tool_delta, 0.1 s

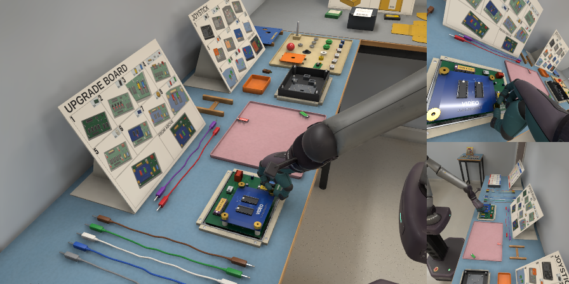R 124 661 728, 1 100 1, -55 0 84, 3, tips 17 33 106, 18 58 108, 6 45 62, -10 43 56, -22 42 51. Base. Camera 693, -2 57 82, 100 3 0

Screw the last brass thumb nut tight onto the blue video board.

R502497501500501563497t500501499i500499499m500499501r500500500l500500500 B500500500
